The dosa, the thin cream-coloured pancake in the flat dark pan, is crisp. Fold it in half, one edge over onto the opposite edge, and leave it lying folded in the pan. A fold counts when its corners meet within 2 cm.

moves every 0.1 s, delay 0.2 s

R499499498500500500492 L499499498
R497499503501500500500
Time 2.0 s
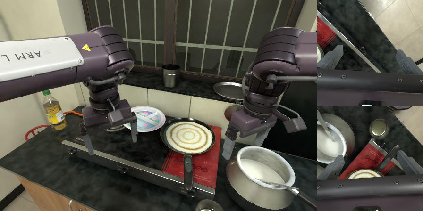C531 R557589338500600500409500459110e599505275 L467587340500600500409500459110e435512270

R493499510502501500478
R488500518503502500500
R483500524505502501477
R479500531506502501500
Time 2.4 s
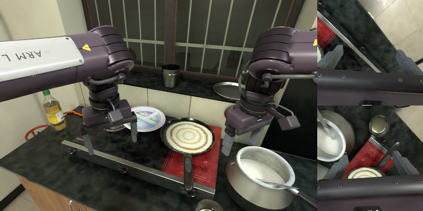C531 R555589341500600502408501460088e598505277 L467587340500600500409500459110e435512271

R476499537507503501474e484501529
R474499541508503501500e483504532
R473500543509503502473e482508533
R473500543509503502500e481510532
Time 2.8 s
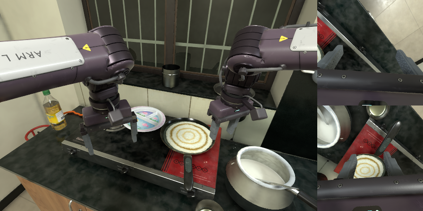C531 R546589356499599511407503464048e592504287 L467587340500600500409500459110e435512270

R473499543508504502488e479511532
R473499543508504502500e478513532
R473499543509503502500e477514530
R472499543509503502500e476516529
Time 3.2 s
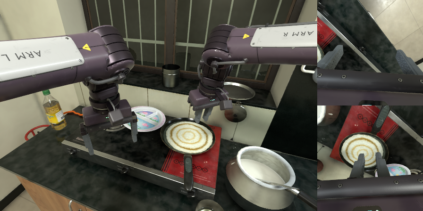C532 R534589376497597522405504470022e584508300 L467587340500600500409500459110e435512270

R472499543509503502500e474518528
R474500541508503502500e470515524
R475499539508503502500
R477498535508503502500
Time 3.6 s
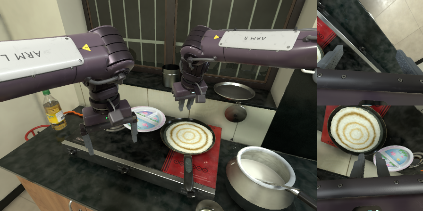C532 R523590396496594534403505475022e574514312 L467587340500600500409500459110e435512270

R481498529507502502500e476516516
R486498522505501501500e484524517 L500500497
R491499515504501501500e488524516
R495500508e492516510
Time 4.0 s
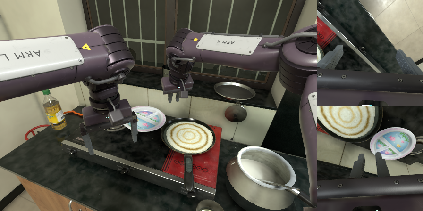C532 R514590411495590543402505479022e562519319 L467587339500600500409500459110e436512270

R498499502e494508505
L499499497
hold
hold
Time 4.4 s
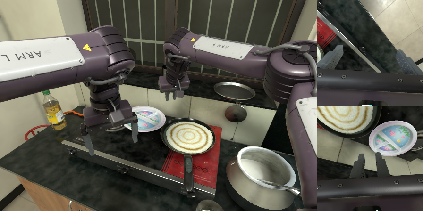C532 R511590415495589545402504480022e560526323 L467587339500600500409500459110e435512269

hold
hold
R500499496
hold
R499498497
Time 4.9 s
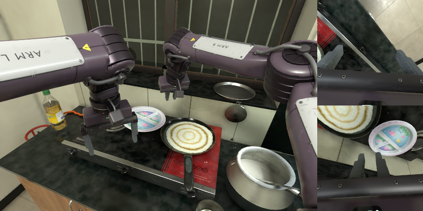C532 R511590415495589545402505480022e560526323 L467587339500600500409500459110e435512270

hold
hold
L499500498
R500503498e495506502 L499503498e503506502
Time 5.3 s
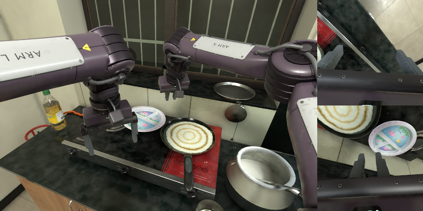C532 R511590414495589546402505480022e560525323 L467587339500600500409500459110e435512270

R500508498e495511502 L500509498e503512502
R500514498e495517502 L500514498e503518502
R499518498e495521502 L499519498e503521502
R499523498e496523502 L499524498e501524503
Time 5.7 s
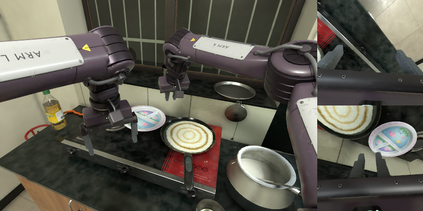C532 R511590414495589545402505480022e561526323 L467587339500600500409500459110e435512270

R500523498e496523502 L499523497e501524503
R500521498e496523502 L499522497e502523502
R500519497e495522502 L499520498e503522502
R500517497e495521502 L500518498e504521502
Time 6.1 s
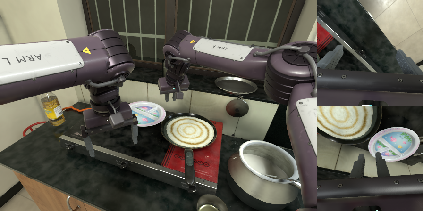C532 R511591414495589545402505480022e561527323 L467588339500600500409500459110e435514270

R500517498e495521502 L500518498e503522502
R500518498e494521502 L499518498e503522502
R499519498e494522502 L499519498e503522502
R499519498e495522502 L499519498e503522502
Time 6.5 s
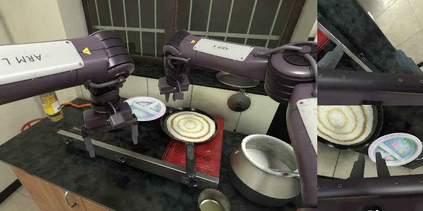C532 R511591414495589545402505480022e561526323 L467589339500600500409500459110e435513270

R500519498e495522502 L499520498e503522502
R500518498e495522502 L500519498e503522502
R500517498e495521502 L500518498e503521502
R500517498e495520501 L499517498e503521502
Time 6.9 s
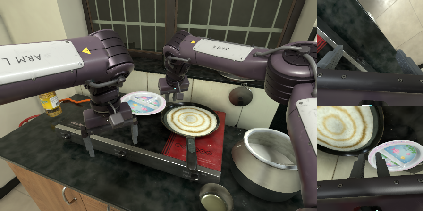C532 R511592414495589545402505480022e561526323 L467589339500600500409500459110e435513270

R500518498e495521501 L499519498e503521502
R499518498e495522502 L500519498e503521501
R499517498e495521502 L499518498e503521501
R500514498e494520501 L499515498e504520501
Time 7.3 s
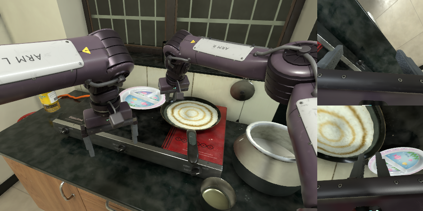C532 R511591414495589545402505480022e561527323 L467588340500600500409500459110e435514270

R500509498e494516501 L500510498e505516500
Le504509501
hold
hold
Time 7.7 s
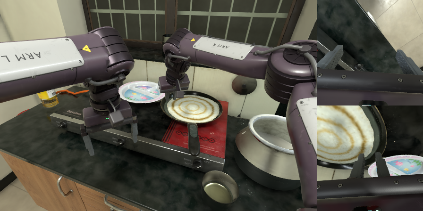C532 R511590414495589545402505480022e560525323 L467587340500600500409500459110e435512270

hold
hold
R499508499 L499500498
R498517499
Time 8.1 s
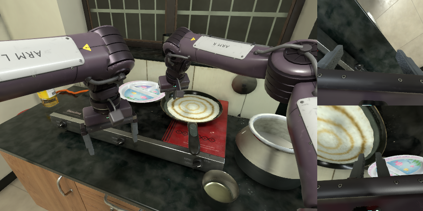C532 R511589414495589546402505480022e560525323 L467587340500600500409500459110e435512270

R499523499
R499524499
R499521498
R499514498
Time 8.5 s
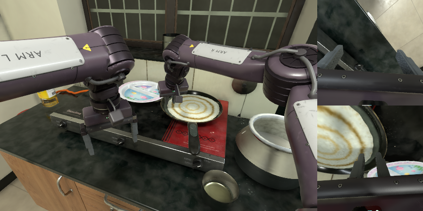C532 R511596414495589545402505480022e561528324 L467587340500600500409500459110e435512270

R500507498
R500501498
hold
hold
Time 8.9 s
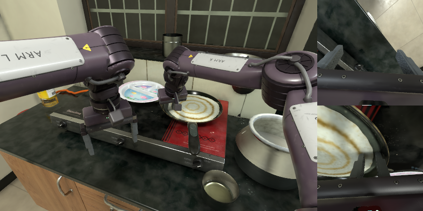C532 R511603415495589546402505480022e561531325 L467587339500600500409500459110e435512270

hold
hold
R500501499
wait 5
R500501499500500500478
hold
hold
R499501499
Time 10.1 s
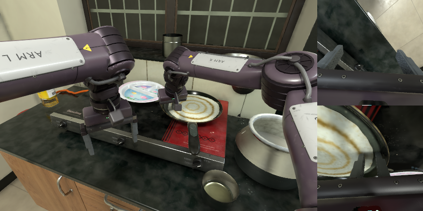C532 R511603415495589546402505480022e561531326 L467587340500600500409500459110e436512270

R499502499
hold
hold
hold
R501496499
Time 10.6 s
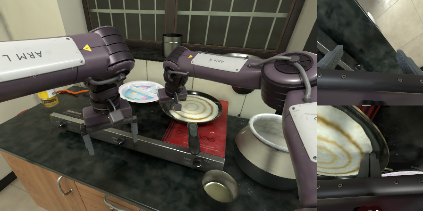C531 R511603415495589546402505480001e561531326 L467587340500600500409500459110e436512270

R503489499499500500500
R507479501
R511473500500500501500
R517470501
R523471503499499501500
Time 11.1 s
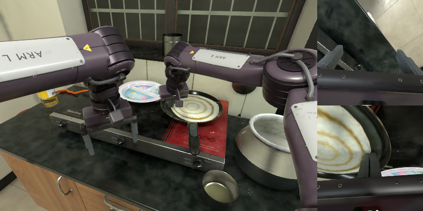C532 R512599415495589545402504480001e561529324 L467587339500600500409500459110e436512270

R527474505499499501500
R529477505500500501500
R529482505500500501500
R528487504500499501500
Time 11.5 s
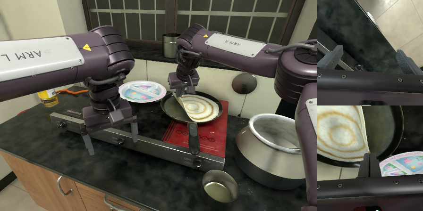C532 R522586417492589544402502479001e565525322 L467587340500600500409500459110e435512270

R524493503
R517496502500500500500
R509498500
hold
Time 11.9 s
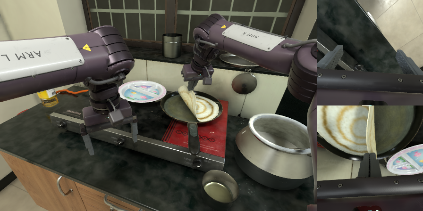C532 R533581420490589544403501478001e570524320 L467587339500600500409500459110e435512270

R500499498500500500500
hold
R501499498
R507500500500499502500
